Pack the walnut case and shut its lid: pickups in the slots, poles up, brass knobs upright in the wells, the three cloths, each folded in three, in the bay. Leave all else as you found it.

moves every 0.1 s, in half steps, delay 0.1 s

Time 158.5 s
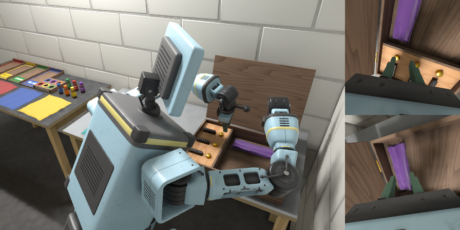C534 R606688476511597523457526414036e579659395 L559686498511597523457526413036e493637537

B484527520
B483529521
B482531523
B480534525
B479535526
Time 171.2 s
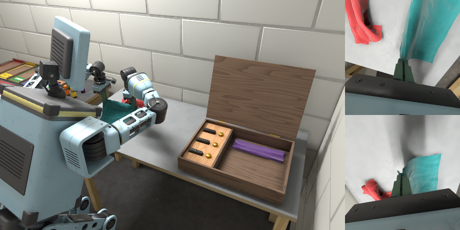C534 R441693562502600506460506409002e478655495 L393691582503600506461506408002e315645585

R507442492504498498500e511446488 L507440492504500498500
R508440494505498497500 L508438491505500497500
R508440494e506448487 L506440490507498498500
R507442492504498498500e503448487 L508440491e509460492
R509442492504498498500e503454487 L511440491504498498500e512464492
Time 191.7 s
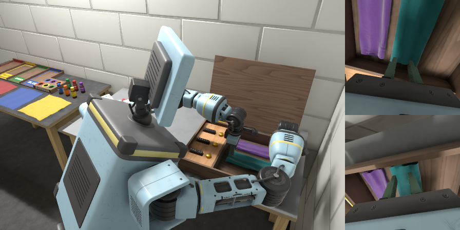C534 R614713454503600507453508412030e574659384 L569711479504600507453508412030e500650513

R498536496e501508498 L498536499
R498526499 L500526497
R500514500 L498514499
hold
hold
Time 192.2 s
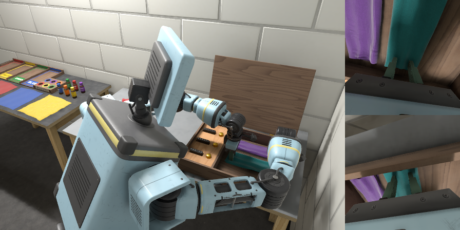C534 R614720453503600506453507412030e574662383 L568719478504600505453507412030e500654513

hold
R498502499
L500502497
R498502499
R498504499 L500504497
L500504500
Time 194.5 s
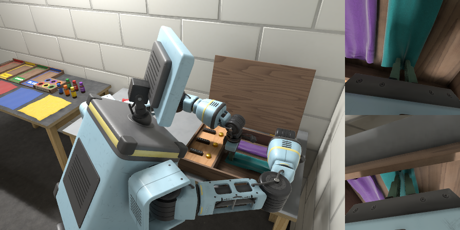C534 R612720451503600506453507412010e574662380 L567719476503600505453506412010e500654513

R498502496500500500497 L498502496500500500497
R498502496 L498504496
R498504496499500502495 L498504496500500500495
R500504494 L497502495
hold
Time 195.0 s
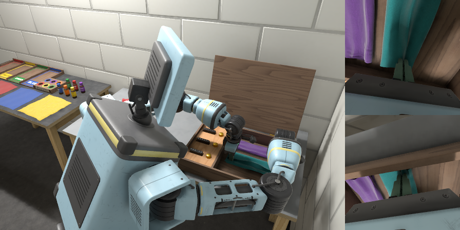C534 R612721450503600505453506412002e574662379 L567719475503600506453507412002e500654513

R500502497 L498504499
L500504500
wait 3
R500500500 L500500500
R502496501 L502496501
R503488503500502500500 L500488503499500502500
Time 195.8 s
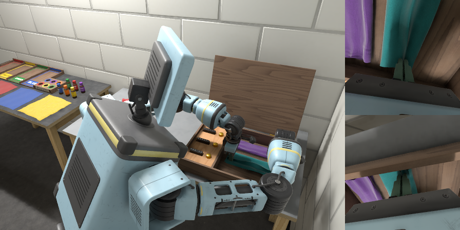C534 R612720450503600505453506412002e574662379 L566719474503600506453506412002e500654513

R503482503 L502482504
R503480505 L503480505
R505484510499500502500 L506484508497500500500
R508488515 L508488515
R510492519497500500500 L510492519499500502500
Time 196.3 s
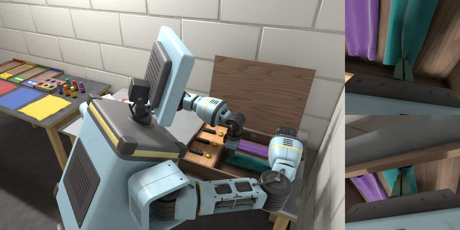C534 R613716451502600505452505412002e574660382 L567715476502600504453505412002e500652513

R510494519497500500500 L510494519499500502500
R510496519497500500500 L508496518
R511500520496500502500 L510500519496500502500
R511504520496500502500 L510504519
R508508518496500502500 L508508518496500502500
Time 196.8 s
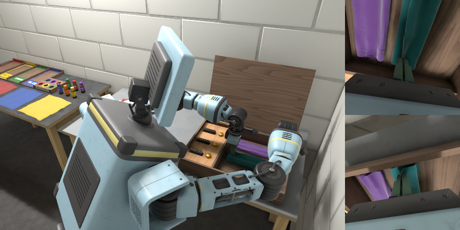C534 R616715457501600502452502412002e572659393 L570714481501600502453502412002e500653513

R506512511 L508512512
R503516505 L505516507499500502500
R500518503 L502516501
R502514501 L500514500
R500512500 L500510500
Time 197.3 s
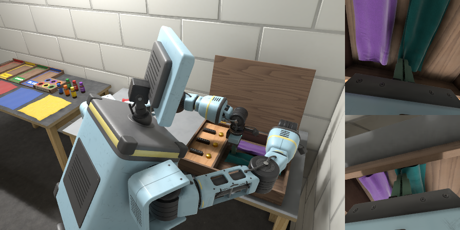C534 R617718459500600501453501412002e570660397 L571717483500600500453500412002e500655512

L500510500
hold
hold
hold
hold
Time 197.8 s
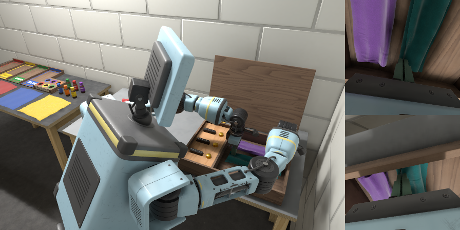C534 R617719459500600501453501412002e570661397 L571718483500600500453500412002e500656512

hold
R503500497 L499498502501500498500
R503494497501500498500 L499492502504500498500
R503486497507500495500 L502486501505500497500
R503482500510502495500 L502480501510500495500
R502484501510500495500 L502482501511500494500
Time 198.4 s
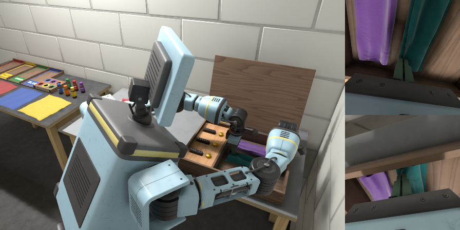C534 R617718459502600503453503412002e571661394 L571717483502600502453503412002e500654513

R502490504511500494500 L500490503511502494500
R503496505512500495500 L502496504511500496500
R503498505511500496500 L505496504511500496500
R502498504510500495500 L505496504511500494500
R502498504511500494500 L503498505511500494500
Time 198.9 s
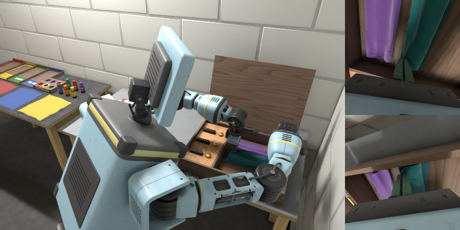C534 R618715460507599514453515413002e573661387 L572714484507599514453515413002e500651513

R502498504512500495500e505498473 L502498507511500494500
R500500503512500495500 L500500503511500494500
R500502500511500494500 L502502501511500494500
R500506500510500495500 L500506500511500494500
R500506500508500497500 L498506499508500497500
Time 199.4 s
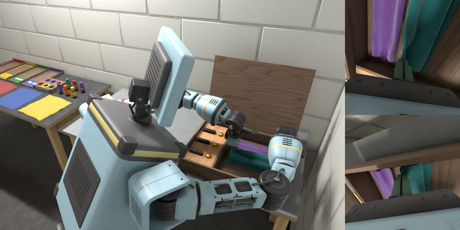C534 R618715461513596524454527415002e574662380 L572714485513596523454527415002e500649513

R500506500 L500504500507500498500
L500502500
R500500500501500498500
hold
hold
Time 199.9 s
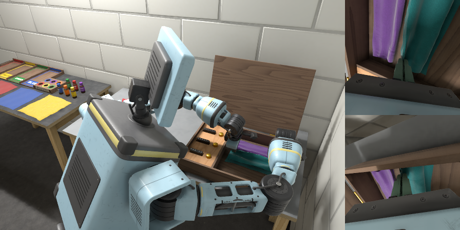C534 R618716460515595527455530416002e574663378 L572715485515595527455531416002e500649512

hold
R500500503500500500510 L503500503500500500510
R502500507502500501514 L503500505500500500514
R501498508 L503500505
R502498507500498500500 L503500505
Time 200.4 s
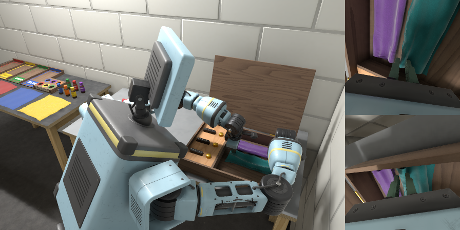C534 R618716462514595527454531416016e574663379 L573715486515595527455531416016e500649512

hold
hold
R500500500
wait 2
R500490500 L502490501
R500480500 L502478501
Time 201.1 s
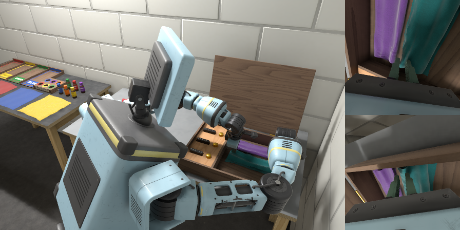C534 R618715462514595527455530416016e574663380 L573714486515595527455531416016e500649512

R500472500 L500472503
R500472503 L500472503
R500472503 L502472501
R499478502 L502476501
R500486500 L500486500
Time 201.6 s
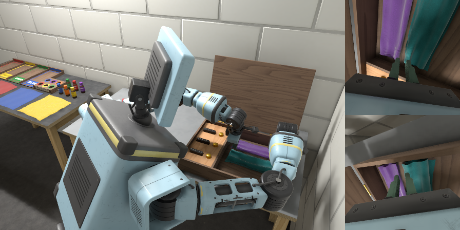C534 R618708463514595527455531416016e574659380 L573707487515595527455531416016e500645512

hold
L500500500
hold
hold
R497492500500502500500 L499486502499498502500
R497480500 L499472502497498500500
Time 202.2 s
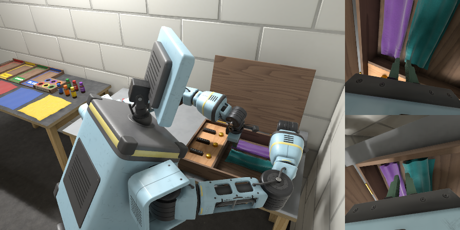C534 R618707463514595527455531416016e574659380 L573705487514595527455530416016e500644512

R497466500499502502500 L496456502494498500500
R496458499495502503500 L492444501493496502500
R493446499495500503500 L488436505492492503500
R489440501495502503500 L481440513490486502500
R476448503493506505500e497466513 L466462526492478501500
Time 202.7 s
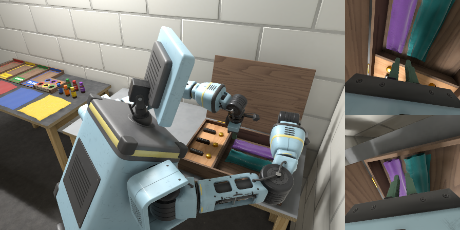C534 R617695462512596524453527416016e574653382 L570691488511597521460524411016e497638515

R460464510493508505500e498472514 L453484536492472501503
R446482514493508505500e498484506 L448498542492468501500
R436492516492510506500 L448502542492466501500
R433494516493512508500 L449500540492466501500
R430496516495512506500 L449500540492466501500e459494547
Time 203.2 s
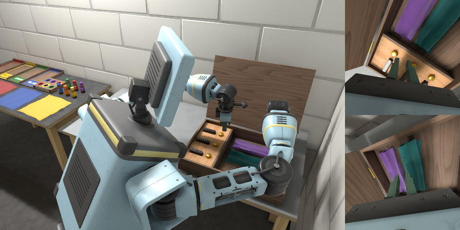C534 R604689466510598517445520419016e574648385 L558689498506598517485517403019e489636527

R432496517495510506500 L449498540492466501500
R432496520495510506503 L449498540492466501503
R433502522493510505500 L448500542492466501500
R434506524493510505500 L449500540492466501500
R435508526493510505500 L449500540492468501500
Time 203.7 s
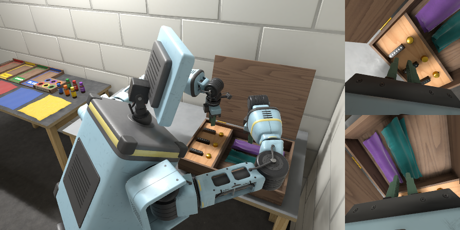C534 R584689472506599511435512425019e572648391 L543688510502600509520509402022e474636542

R435510526495510506504 L449500540492468501503
R435510526495510506500e490496533 L449498540493466499500
R438508526493508505500 L453498539493468499500
R446506522495508503500 L457498534493472499500
R455506519497506503503 L465500528494478500500
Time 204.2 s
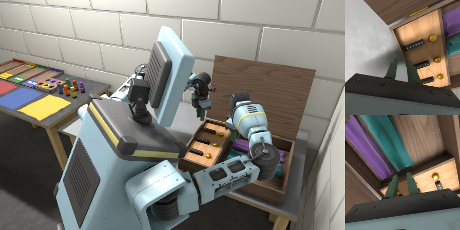C534 R567691479503600505429506430023e569647401 L530688521501600502548502412025e459638552

R467506514497504503500 L474500520496484502500e471496512
R479502509499504502500 L483500514496488502500
R489500504 L491500508
R496502502 L499502502500498500500
hold
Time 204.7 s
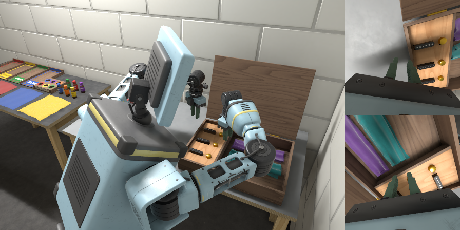C534 R562692482502600504427504432026e568648404 L526688525500600500556500417025e454638554

hold
hold
B500502502
B500506505
L499500502 B499510509
B499513513
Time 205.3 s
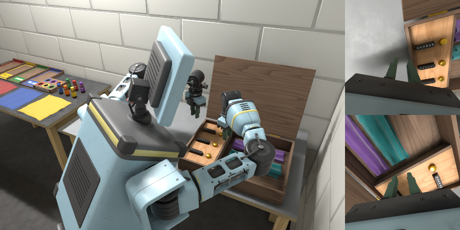C534 R561692484502600504427504432026e567648407 L525688526500600500557500418025e451638556

B498517517
B498521521
B498524524
B498526526
B497529529
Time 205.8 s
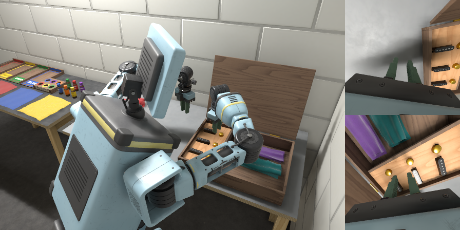C534 R548692501502600504433504426026e560648427 L509688541500600500563500422025e433638565

B496532531
B496534533
B496535535
B496536537
B496538538
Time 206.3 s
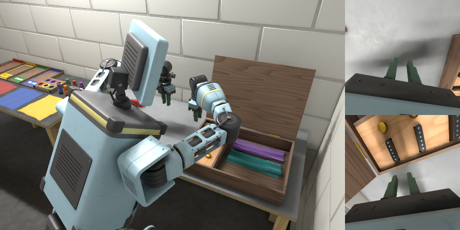C534 R525692528501600504442504418026e545648456 L481688562500600500572500431025e401638577

B496539538
B496538538
B496538539
B496538538
B496537536
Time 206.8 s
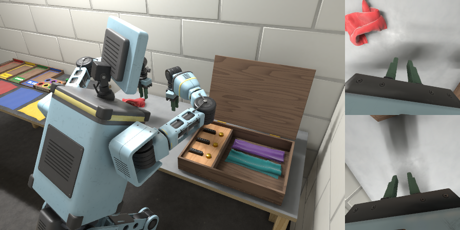C534 R494692554500600504455504411026e524648486 L446688582500600500582500442025e364638585

B496535534
B497533533
B497531531
B497529529
B497526526
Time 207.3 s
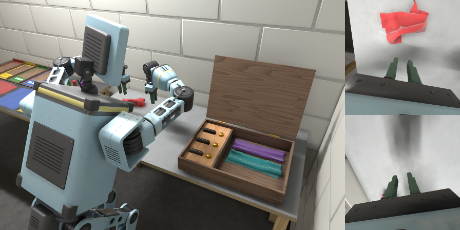C534 R464692574500600504466504406026e504648509 L413688595500600500588500453025e333638588

B498523523
B498520520
B499516516
B499512512
B499508508
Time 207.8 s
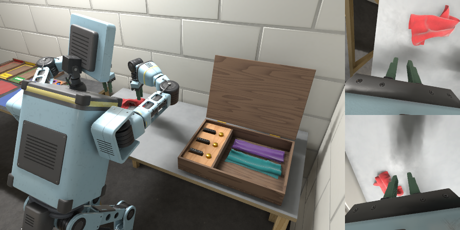C534 R445692584500600504474504404026e491648521 L392688601500600500591500460025e315638588

B500504505
hold
hold
hold
hold
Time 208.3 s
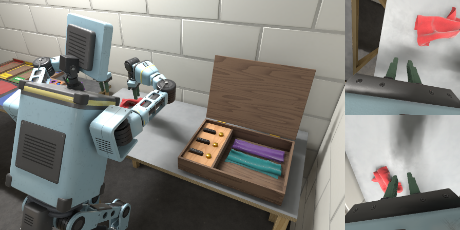C534 R442692585499600504475504403026e489648523 L389688602500600500592500461025e313638588

hold
hold
hold
R506502500 L508504499
R510502501500500500496 L520508499500498503496
R518504500500498500500 L534514495502496507500
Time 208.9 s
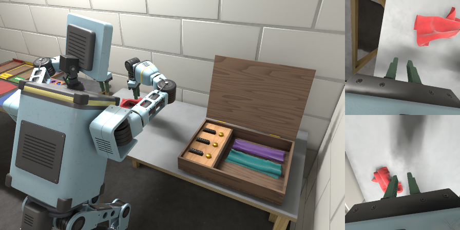C534 R443692585500600504475504403025e490648522 L391689602499600500592501461024e315638588

R524506500501498498494 L545518494503496508492
R527506500500498497500 L549522495503494508500
R527506500498498499497 L552522495503494508496
R527506500498498499500 L552522495503494508500
R528506501501498498497 L553522493503494508500
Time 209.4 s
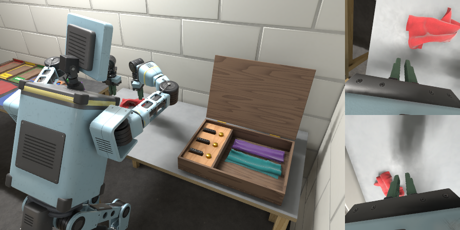C534 R450694585501600504477504403016e493649520 L404694600491600503594509466012e332639589

R528508501501498498500 L551526496503496508500
R527508500501498498497 L547530498503496508496
R526508501500498497500 L543536500503496508500
R523510501500496497500 L538542502503496505500
R519514503501496498500 L534544503503496505500
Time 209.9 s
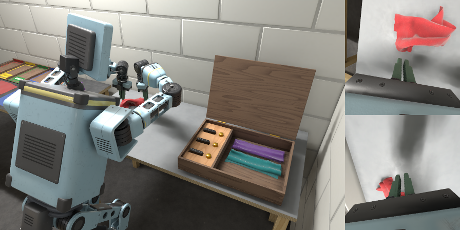C534 R457696585503600505479505402010e496650518 L417703600484599505594517470006e349643588

R516516503501496498500 L531542503503496505500
R511516502501496498500 L526530504502498504500
R506512502503496500503 L516520503
R502506501 L507510501
R500500500500500500495 L503504500500500500500
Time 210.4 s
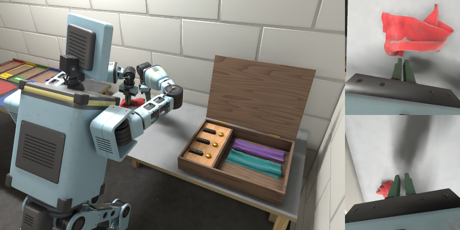C534 R460699586503600506483507402013e498652516 L422711600480598506594520472006e357647586

hold
hold
hold
hold
hold
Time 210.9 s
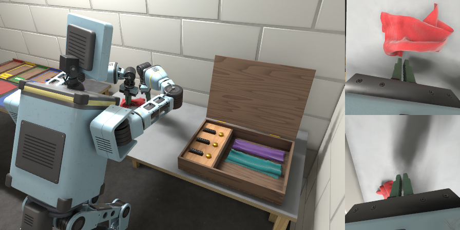C534 R460699586503600506482506402006e497652517 L422711600480598506594521472006e357647586

hold
L496506502
L492516503
L489524506
L489528506
L488528508502500501500
L488526511
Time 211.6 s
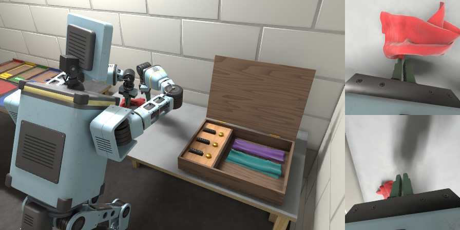C534 R460699586503600506482506402006e497652517 L420716601480598506594521472006e355650586

L489522509
L491518508
L495510506
hold
L500500500
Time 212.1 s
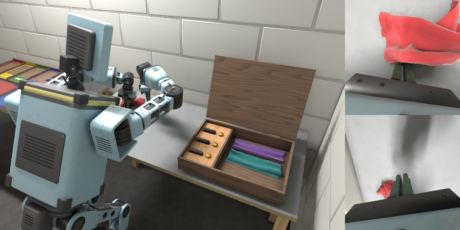C534 R460699586503600506482506402006e497652517 L418721604480598506594521473006e354652587

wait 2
L500502500
L500504500
L500504500
L500504500
L499504502
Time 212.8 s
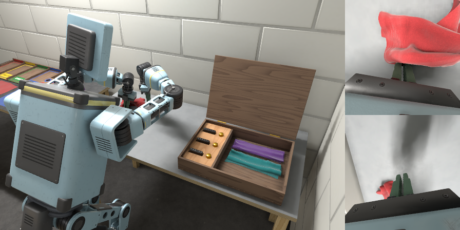C534 R460699586503600506482506402006e497652517 L418721604480598506594521473006e354653587

L499504502500500500497
L499504502
L498506499500500500505
hold
L498506496498502499500
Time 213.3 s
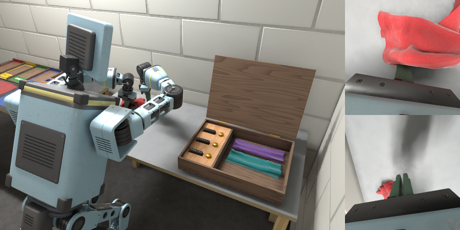C534 R460699586503600506482507402006e497652517 L417722604480598507594521473005e354653587

L498506493498504499500
L496506489498504499500
L496506489498506499500
L495506488498506499500
L495504485497508500500
